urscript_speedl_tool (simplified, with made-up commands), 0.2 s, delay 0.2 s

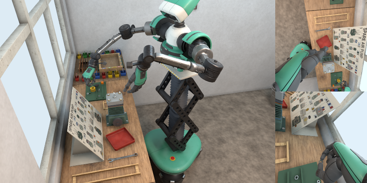R -384 919 1460, -1 100 0, -52 0 -85, 2, tips 18 34 106, 18 58 108, 6 44 65, -10 42 57, -21 41 52. L -77 607 1010, -64 41 65, -24 -91 34, 10, tips 69 -88 87, 29 -109 120, 5 -116 127, -18 -110 121, -41 -93 104. Base. Camera 1057, -2 56 83, 100 4 0

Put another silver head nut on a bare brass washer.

right: speedl(in_tool([0.107, 0.041, -0.204, -0.04, 0.01, -0.31]), a=5)
right: rq_move(255)
right: set_thumb([0.000, 0.000, 0.000])
right: set_index([0.000, 0.000, 0.000])
right: set_middle([0.000, 0.000, 0.000])
right: set_ring([0.000, 0.000, 0.000])
right: set_little([0.000, 0.000, 0.000])
left: speedl(in_tool([0.000, 0.000, 0.000, 0.00, 0.00, 0.00]), a=5)
left: rq_move(229)
left: set_thumb([0.000, 0.000, 0.000])
left: set_index([0.000, 0.000, 0.000])
left: set_middle([0.000, 0.000, 0.000])
left: set_ring([0.000, 0.000, 0.000])
left: set_little([0.000, 0.000, 0.000])
set_base([0.000, 0.000, 0.00])
